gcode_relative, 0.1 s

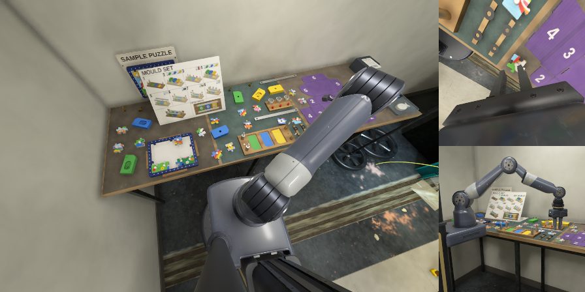R 412 -496 87, -2 1 -100, 89 -45 -2, 26. Base. Camera 25 142 733, 46 -7 -89, -15 -99 0

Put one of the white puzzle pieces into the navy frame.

G91 G1 X0.2 Y0.0 Z-7.1
